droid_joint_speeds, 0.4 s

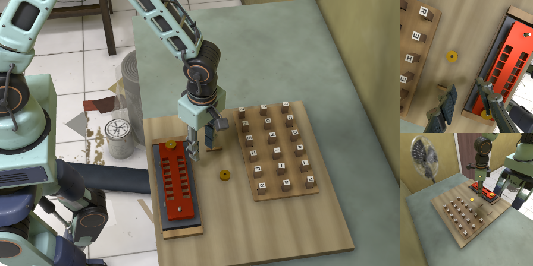R joints -16 30 -24 120 21 34 30, 442 -29 107, 0 0 -100, -79 -61 0, 41. Torso joints 409. Base. Camera 324 -823 1162, 9 62 -78, 99 -15 0

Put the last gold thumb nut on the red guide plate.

[0.54, 0.16, 0.45, -0.38, -0.40, 0.13, -1.52, 0.71, 0.000, 0.000, 0.000, 0.000]
